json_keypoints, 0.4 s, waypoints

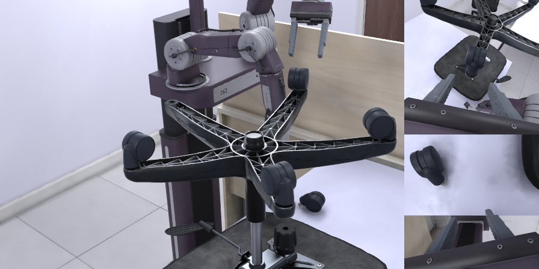R 357 -121 107, -20 13 -97, 15 -98 -16, 58. L 495 -137 601, 25 -59 -77, -92 -40 0, 70. Camera 1377 -1449 1123, -64 63 -44, 73 68 -6
{"right": {"points": [381.4, -135.7, 223.7, 351.4, -82.4, 113.3, 363.4, -158.7, 100.9]}, "left": {"points": [464.7, -67.0, 693.7, 454.2, -155.4, 601.6, 536.4, -119.3, 601.4]}}

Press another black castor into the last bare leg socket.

{"right": {"points": [423.0, -62.2, 208.4, 401.9, -13.2, 94.0, 419.9, -88.8, 85.0]}, "left": {"points": [464.8, -66.2, 693.7, 454.2, -154.7, 601.7, 536.5, -118.8, 601.4]}}
